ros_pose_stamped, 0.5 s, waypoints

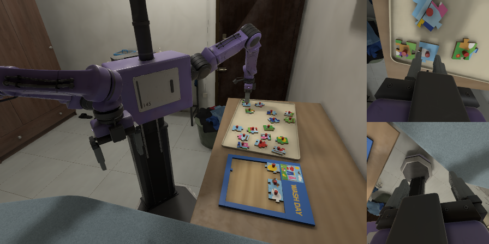R 381 -248 295, 0 0 -100, 0 -100 0, 94. L -16 708 50, 0 0 -100, 65 -76 0, 30. Base. Camera 858 -318 649, -75 43 -50, 53 84 -7
right_pose: {position: {x: 0.3814, y: -0.2479, z: 0.2951}, orientation: {x: 1.000, y: 0.000, z: 0.000, w: 0.000}}
right_gripper: {position: 0.0940}
left_pose: {position: {x: -0.0161, y: 0.7080, z: 0.0501}, orientation: {x: 0.937, y: 0.349, z: 0.001, w: 0.002}}
left_gripper: {position: 0.0297}
base: {forward: 0.0000, left: 0.0000, turn_left: 0.000}

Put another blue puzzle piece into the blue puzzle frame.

right_pose: {position: {x: 0.3815, y: -0.2480, z: 0.2950}, orientation: {x: 1.000, y: 0.000, z: 0.000, w: 0.000}}
left_pose: {position: {x: -0.0147, y: 0.7095, z: 0.0271}, orientation: {x: 0.937, y: 0.349, z: 0.001, w: 0.002}}
